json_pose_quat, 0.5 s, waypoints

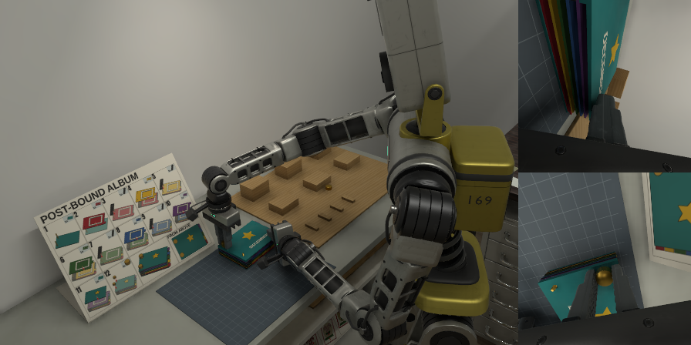R 548 -105 51, 0 0 -100, 83 -56 0, 20. L 425 -165 47, 55 -79 -28, 16 -23 96, 0. Base. Camera 134 1005 973, 22 -83 -51, -97 -21 -8
{"right": {"position": [0.548, -0.105, 0.051], "rotation": [0.000, 0.882, 0.470, 0.000], "gripper": 0.020}, "left": {"position": [0.425, -0.165, 0.047], "rotation": [0.572, 0.764, 0.239, 0.179], "gripper": 0.000}, "base": [0.000, 0.000, 0.000]}

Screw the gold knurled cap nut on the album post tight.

{"right": {"position": [0.548, -0.105, 0.052], "rotation": [-0.001, 0.884, 0.467, 0.001], "gripper": 0.035}, "left": {"position": [0.425, -0.165, 0.044], "rotation": [0.568, 0.768, 0.234, 0.181]}}
